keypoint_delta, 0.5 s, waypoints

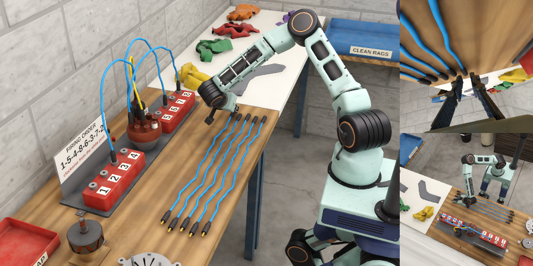R 102 884 1460, 29 64 71, -93 0 38, 23. Base. Camera 924, -1 56 83, 100 2 0

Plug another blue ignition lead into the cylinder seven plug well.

R499519502501500499501500499 B500500500
